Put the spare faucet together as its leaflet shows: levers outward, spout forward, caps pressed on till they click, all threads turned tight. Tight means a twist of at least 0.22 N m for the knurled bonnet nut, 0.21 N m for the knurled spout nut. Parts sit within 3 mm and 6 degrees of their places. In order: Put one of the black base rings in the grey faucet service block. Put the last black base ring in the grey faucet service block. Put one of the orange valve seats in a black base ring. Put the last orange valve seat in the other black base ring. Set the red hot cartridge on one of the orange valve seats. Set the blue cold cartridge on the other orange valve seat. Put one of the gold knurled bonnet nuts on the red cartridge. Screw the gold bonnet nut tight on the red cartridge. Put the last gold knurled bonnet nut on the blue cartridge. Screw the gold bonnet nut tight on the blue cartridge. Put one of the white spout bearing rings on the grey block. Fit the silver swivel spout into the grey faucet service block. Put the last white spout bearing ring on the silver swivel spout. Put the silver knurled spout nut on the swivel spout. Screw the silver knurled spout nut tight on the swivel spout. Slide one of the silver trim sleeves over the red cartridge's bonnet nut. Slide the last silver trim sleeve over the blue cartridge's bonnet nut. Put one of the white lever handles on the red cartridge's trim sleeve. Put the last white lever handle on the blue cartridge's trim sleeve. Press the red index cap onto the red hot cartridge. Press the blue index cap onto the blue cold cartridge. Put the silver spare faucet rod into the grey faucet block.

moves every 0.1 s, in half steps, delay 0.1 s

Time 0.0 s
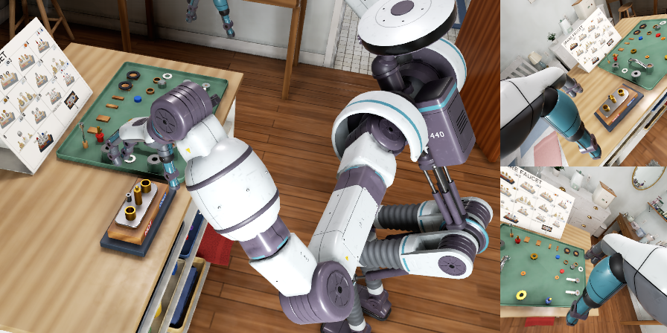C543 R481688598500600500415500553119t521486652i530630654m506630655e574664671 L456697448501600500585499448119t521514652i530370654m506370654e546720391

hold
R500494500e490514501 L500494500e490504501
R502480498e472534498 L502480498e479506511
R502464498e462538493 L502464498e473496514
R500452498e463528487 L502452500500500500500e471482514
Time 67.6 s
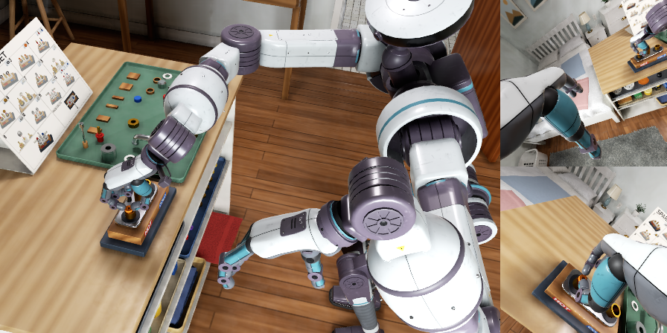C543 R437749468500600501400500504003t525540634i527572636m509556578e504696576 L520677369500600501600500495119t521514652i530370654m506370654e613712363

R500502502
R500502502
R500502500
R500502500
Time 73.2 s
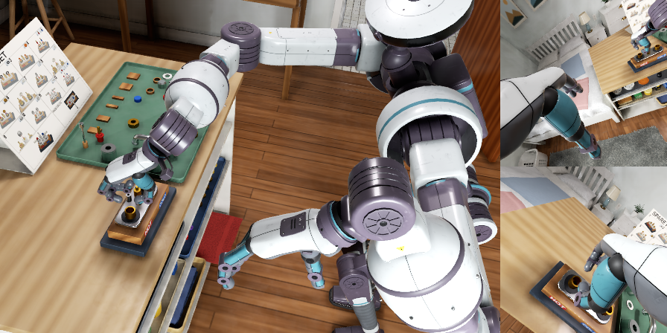C543 R439742471499600501400499504014t524534633i526583635m509554593e503692581 L520677369500600501600500495119t521514652i530370654m506370654e613712363

R506444585e500468582
R509456597
R509462603
R511472605e513488601
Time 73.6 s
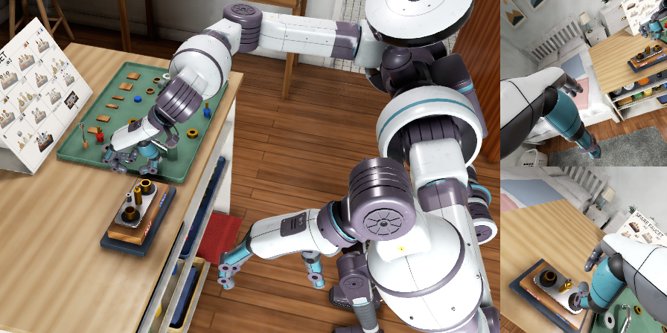C543 R440731490499600500400499504014t524534633i526583635m509554593e504687601 L520677369500600501600500495119t521514652i530370654m506370654e613712363

R511478605e517490599
R511484607e521498600
R511490607e525502598
R511492609e530498594
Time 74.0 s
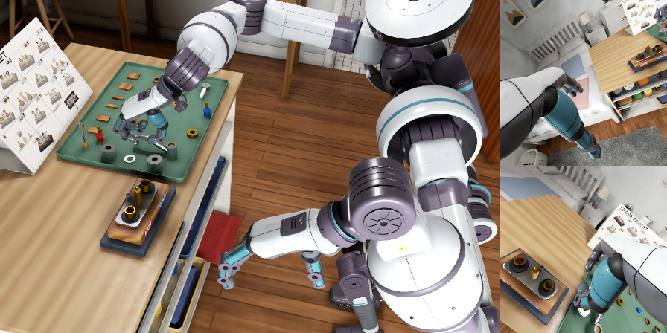C543 R443726512499600500400498504014t524534633i526583635m509554593e509686623 L520678369500600501600500495119t521514652i530370654m506370654e613712363

R511494609e534500593
R511500609e540504595
R511504607e542510591
R511504607500500498500e548510591
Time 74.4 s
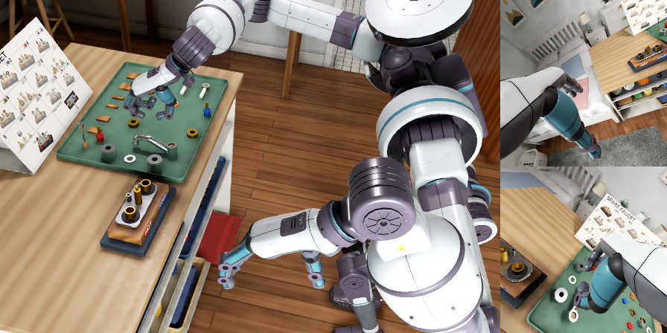C543 R445725536499600501400499504014t524534633i526583635m509554593e517687643 L520677369500600501600500495119t521514652i530370654m506370654e613712363

R511510607e552512590
R509508607e554508584
R511516607e558514582
R511516605e561512576
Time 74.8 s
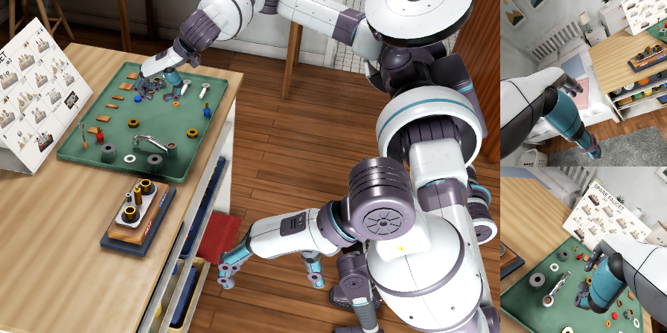C543 R448727559499600501400499504014t524534633i526583635m509554593e529690662 L520677369500600501600500495119t521514652i530370654m506370654e613712363

R511520605e563514573
R511526605e565516569
R511532603
R509534601
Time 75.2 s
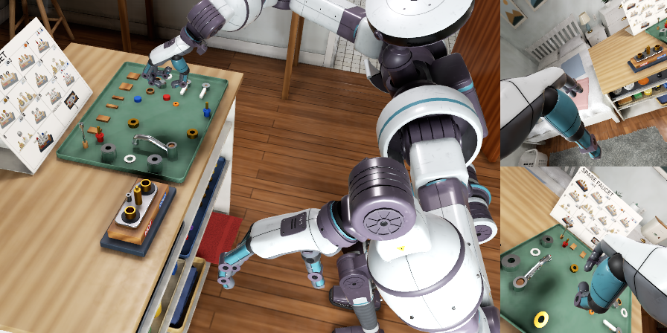C543 R450732581499600501400499504014t524534633i526583635m509554593e544693677 L520677369500600501600500495119t521514652i530370654m506370654e613712363

R509544599
R510550595e567518551
R510558587498500500500e567516547
R509566577
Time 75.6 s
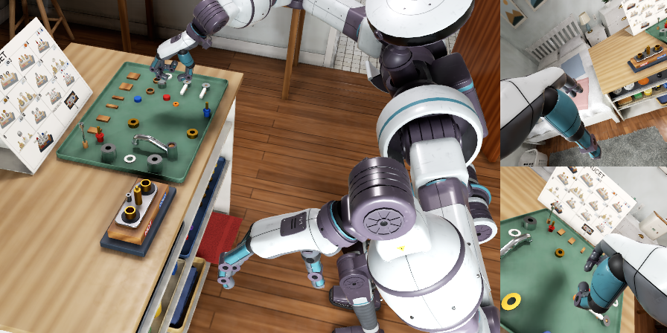C543 R452742602500600501400499504014t524534633i526583635m509554593e558698688 L520678369500600501600500495119t521514652i530370654m506370654e613712363

R506570561
R505574540
R502560522
R501546510
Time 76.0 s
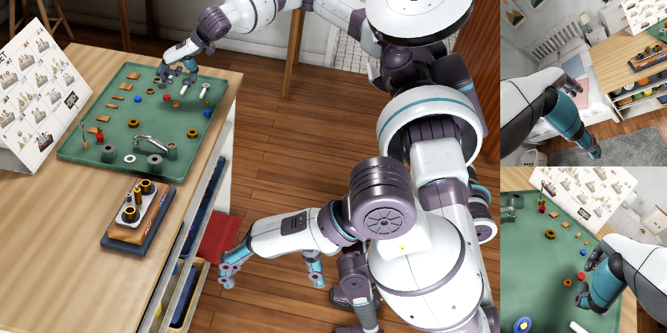C543 R454757614500600500400500504014t524534633i526583635m509554593e565703692 L520677370500600501600500495119t521514652i530370654m506370654e613712363

R500528504
hold
R500502500
hold
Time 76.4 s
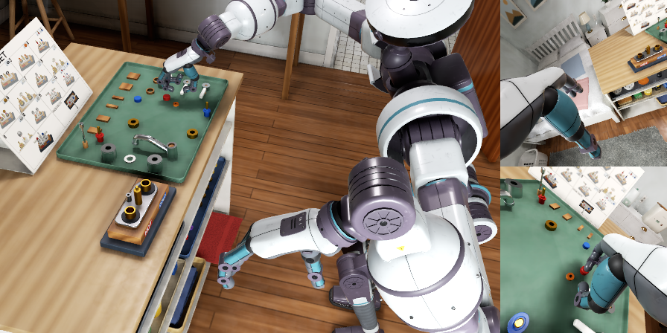C543 R454762615499600500400499504014t524534633i526583635m509554593e566705692 L520677369500600501600500495119t521514652i530370654m506370654e613712363

hold
R500502498
R498506498e498494500
R498510496
R496510496
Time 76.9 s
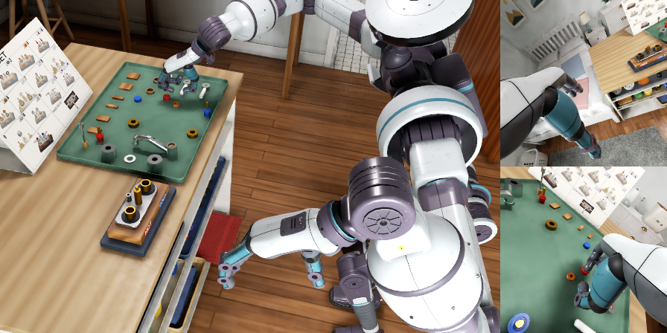C543 R453763614499600500400499504014t524534633i526583635m509554593e565704692 L520677369500600501600500495119t521514652i530370654m506370654e613712363

R496510494
R496508494
R497508492
R497508492
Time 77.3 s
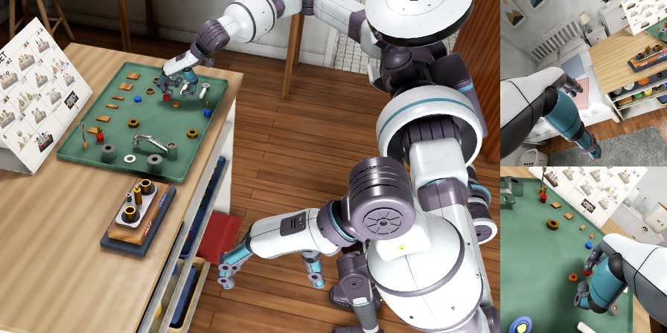C543 R453765613499600500400499504014t524534633i526583635m509554593e564705691 L520677369500600501600500495119t521514652i530370654m506370654e613712363

R497508492
R497508492
R496508494
R496508494
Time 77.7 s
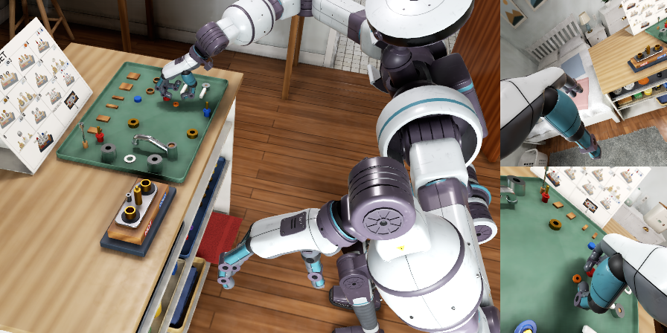C543 R452767611499600500400499504014t524534633i526583635m509554593e562706690 L520677369500600501600500495119t521514652i530370654m506370654e613712363

R496508494
R496510494
R496510494
R498512496
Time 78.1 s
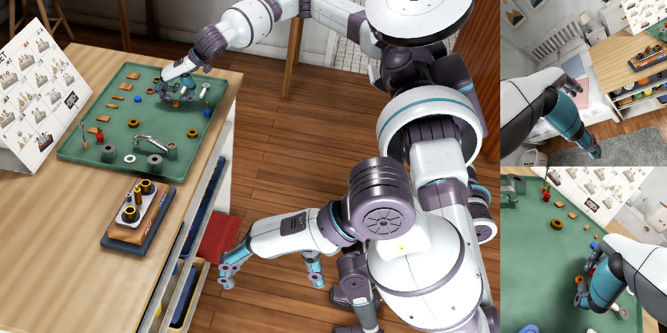C543 R451769610499600500400499504014t524534633i526583635m509554593e561707689 L520677369500600501600500495119t521514652i530370654m506370654e613712363

R500512496
R500512498
R500510500
R500506500
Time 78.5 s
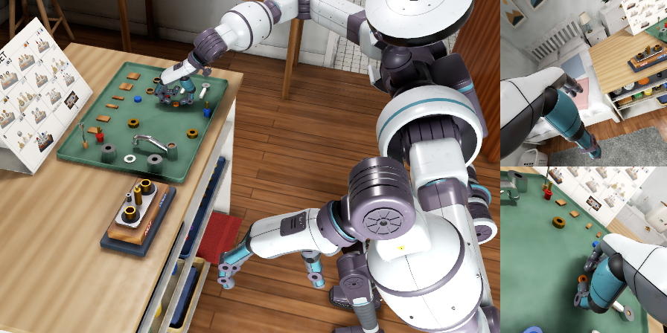C543 R451771609499600500400499504014t524534633i526583635m509554593e561708689 L520677369500600501600500495119t521514652i530370654m506370654e613712363

R500504500
hold
R500504500
hold
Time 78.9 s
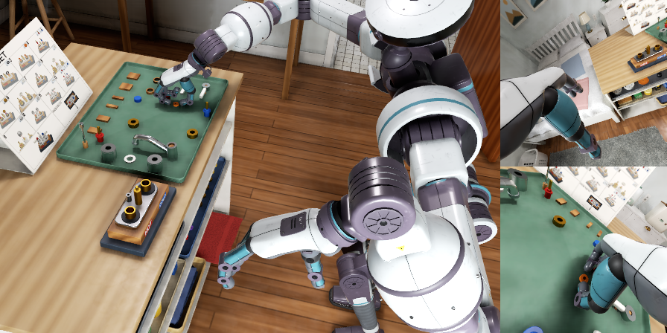C543 R451772609499600500400499504014t524534633i526583635m509554593e561709689 L520677369500600501600500495119t521514652i530370654m506370654e613712363

R500504500
hold
R500504500
R500506500
R500500500
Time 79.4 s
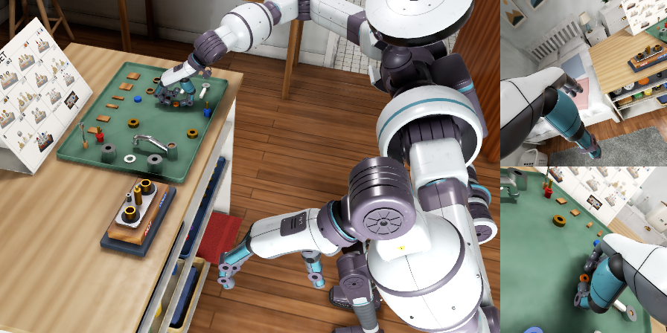C543 R451772609499600500400499504014t524534633i526582635m509554593e561709689 L520677369500600501600500495119t521514652i530370654m506370654e613712363

Ri500501501
hold
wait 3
R500498500502498498500i500499500
R500496500t500504500i500496500
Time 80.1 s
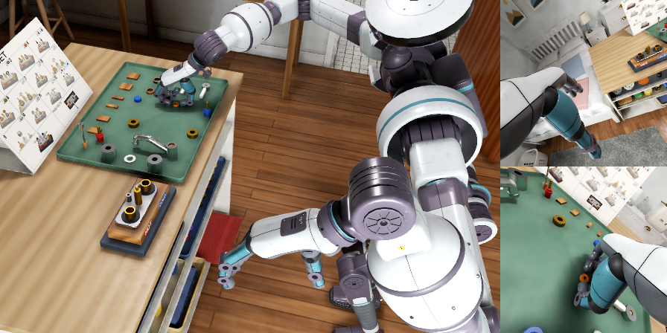C543 R451772609499600500400499504014t524534633i526583635m509554593e561709689 L520677369500600501600500495119t521514652i530370654m506370654e613712363

Rt500505500i501495500
Ri501495500
Ri501495500
Ri500495500
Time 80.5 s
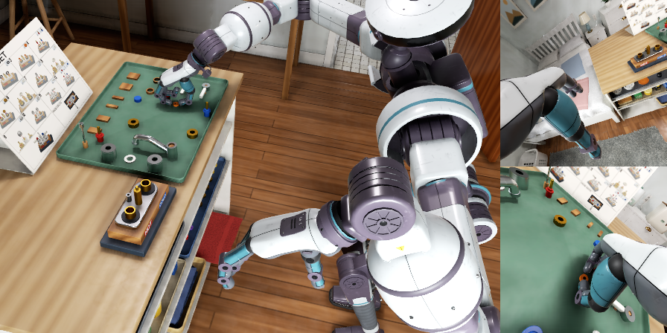C543 R451772609500600501400500503007t524539633i527578635m509554593e561709689 L520677369500600501600500495119t521514652i530370654m506370654e613712363

Ri500495500
Rt499502500i500495500
Rt500504500i501495500
Rt500499500i500499500
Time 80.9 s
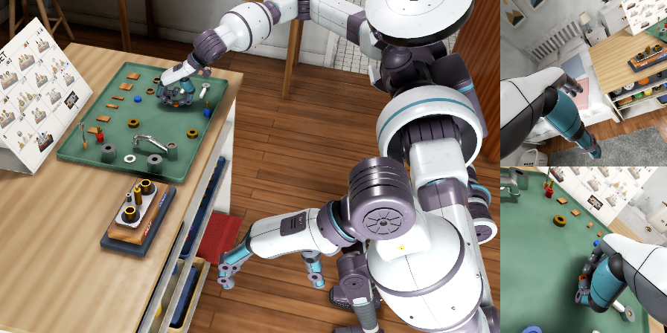C543 R451772609500600501400500503003t524539633i527572636m509554593e561709689 L520677369500600501600500495119t521514652i530370654m506370654e613712363

Rt500502498i500498498m500500499
Rt500503498i500497498m500499496
R500500500t501505498i501497498
R500490500t501507497i501494497m500500496
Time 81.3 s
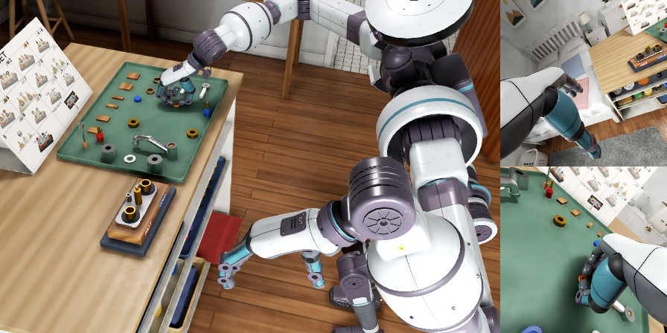C543 R451772609500600501400500503003t524539633i527572635m509554591e561709689 L520677369500600501600500495119t521514652i530370654m506370654e613712363

R500478498m500500496
R499464490t500509497i501492496m500500496
R498456474m500500496
R497454450m500500496
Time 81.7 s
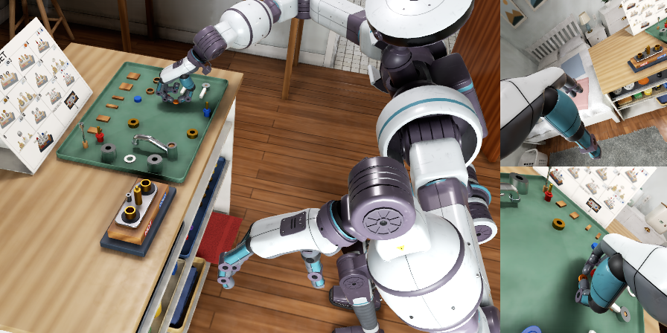C543 R451766608500600501400500503003t524540633i527572635m509554586e559707688 L520677370500600501600500495119t521514652i530370654m506370654e613712363

R495458429m500500496e452486469
R492464413e443488460
R492470405m500501497e437488454
R495474401
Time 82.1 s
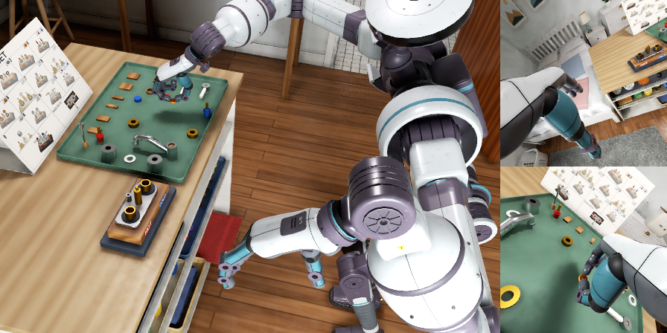C543 R450758592500600501400500503002t524540634i527572636m509554581e548704680 L520677369500600501600500495119t521514652i530370654m506370654e613712363

R495476401
R493480401t501508496m500501499
R493482401e438490436
R493484399e439492430
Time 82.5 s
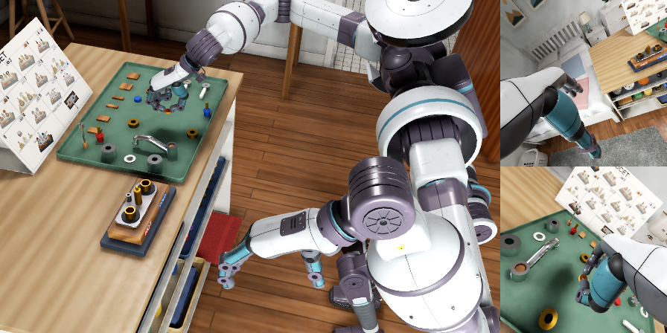C543 R448753571500600501400500503003t524540634i527572636m509555579e534704667 L520677369500600501600500495119t521514652i530370654m506370654e613712363

R493484399e441496426
R495490399e445494426
R493490399e447492422
R493490399e449494418
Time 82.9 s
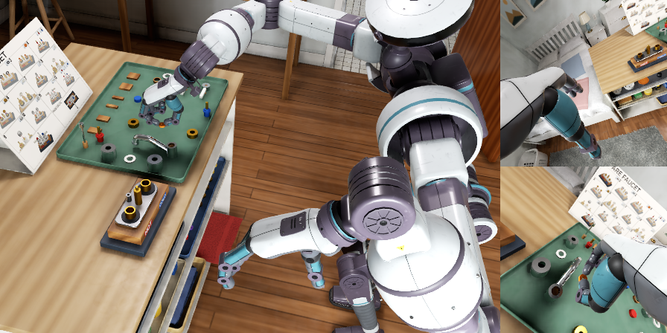C543 R447750549500600501400500503003t525540634i527572636m509556579e521702651 L520677369500600501600500495119t521514652i530370654m506370654e613712363

R493488397500500502500e454496417
R495490399e458496415
R495492399e462496413
R495494399e466496413
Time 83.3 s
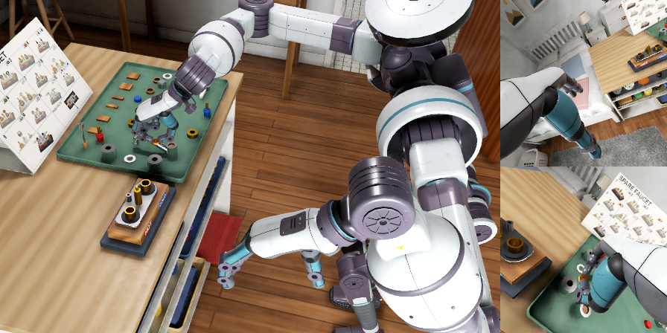C543 R445748527500600501400500503003t525540634i527572636m509556579e512701632 L520677369500600501600500495119t521514652i530370654m506370654e613711363

R493496399e468498408
R493498401e474498412
R494496407e478496412
R496498420e483494423
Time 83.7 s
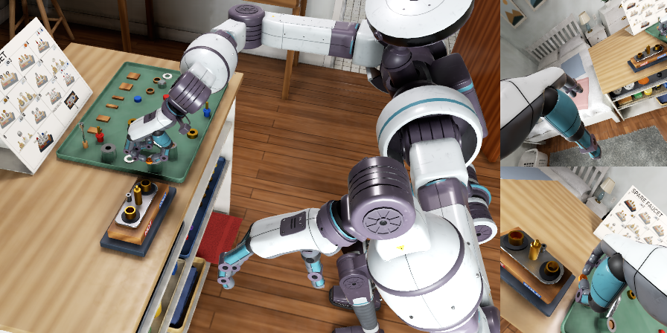C543 R444747506500600501400500503003t525540634i527572636m509556579e506700612 L520677369500600501600500495119t521514652i530370654m506370654e613711363

R496502436
R497510460498502502500
R499516480
R500514494
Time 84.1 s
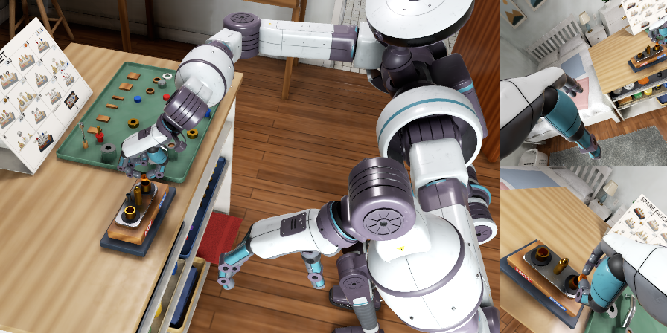C543 R443748494500600501400500504003t525540634i527572636m509556579e504701603 L520677369500600501600500495119t521514652i530370654m506370654e613712363

hold
R500500500
hold
hold
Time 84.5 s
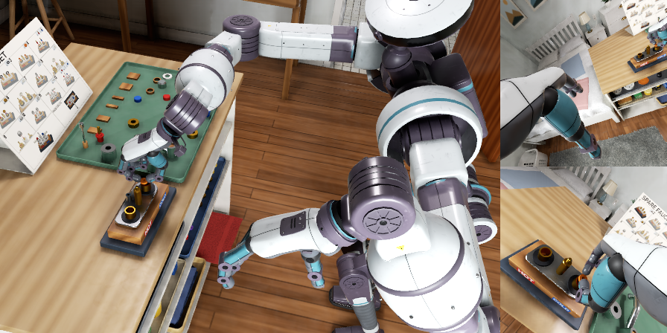C543 R443749493500600500400500504003t525540634i527572636m509556579e504702603 L520677369500600501600500495119t521514652i530370654m506370654e613712363

R500502502
R498502504
R498502502
R500502500
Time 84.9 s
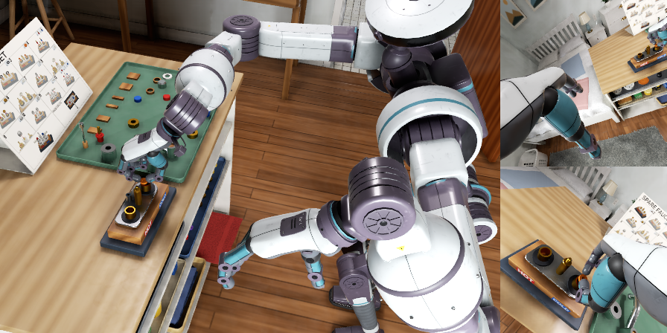C543 R443750494500600500400500504003t525540634i527572636m509556579e504702603 L520677369500600501600500495119t521514652i530370654m506370654e613712363

hold
R500504500
hold
R500504500
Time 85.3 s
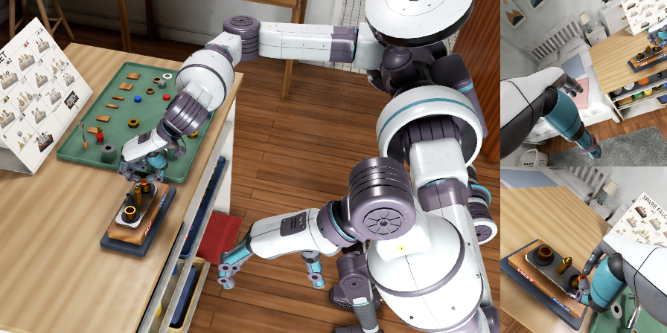C543 R443750494500600500400500504003t525540634i527572636m509556579e504702603 L520677369500600501600500495119t521514652i530370654m506370654e613712363

R500502500
hold
R500504500
hold
R500506500
R500508500
hold
R500500500
hold
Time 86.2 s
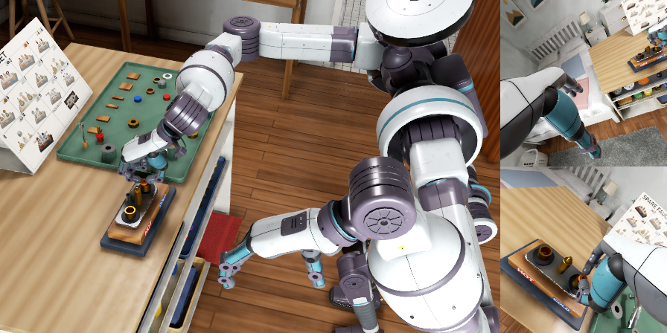C543 R443750494499600500400499504004t525540633i527572635m509556579e504703603 L520677369500600501600500495119t521514652i530370654m506370654e613712363

hold
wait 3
R500502500
R502502500
hold
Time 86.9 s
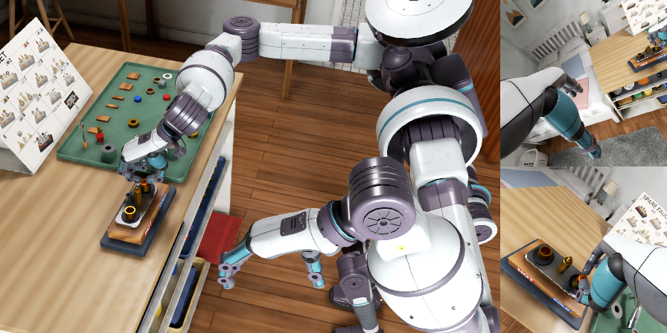C543 R443750494500600500400500504004t525540633i527572635m509556579e505703603 L520677369500600501600500495119t521514652i530370654m506370654e613712363

R504502502
hold
hold
R502502500
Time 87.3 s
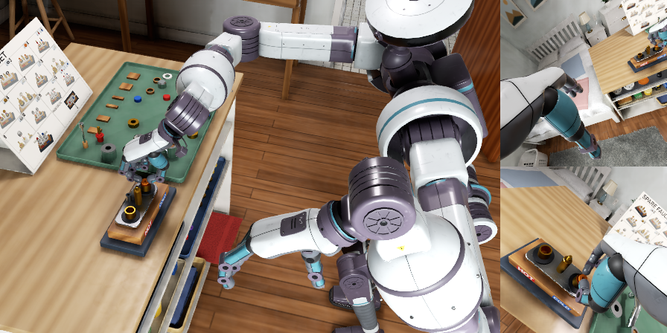C543 R444750494500600500400500504004t525540633i527572635m509556579e505703604 L520677369500600501600500495119t521514652i530370654m506370654e613712363

R504504500
R502504500
hold
hold
